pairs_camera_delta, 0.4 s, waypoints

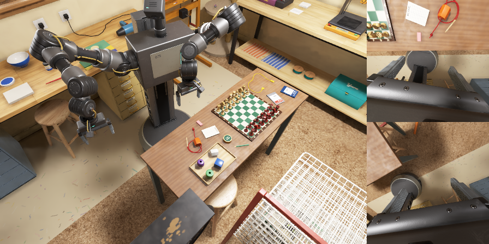R -388 66 1009, 2 61 79, -87 39 -28, 110. L 29 -122 1174, 1 61 79, -87 39 -28, 110. Base. Camera 1064, -1 -61 -79

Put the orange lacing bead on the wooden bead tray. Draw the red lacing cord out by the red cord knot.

R: position x=+1 y=-2 z=+0 rotation rx=-0.1 ry=+0.0 rz=+0.0 | L: position x=+0 y=-2 z=+0 rotation rx=-0.2 ry=+0.0 rz=+0.0 | base forward=+20 left=-1 turn_left=-3.5
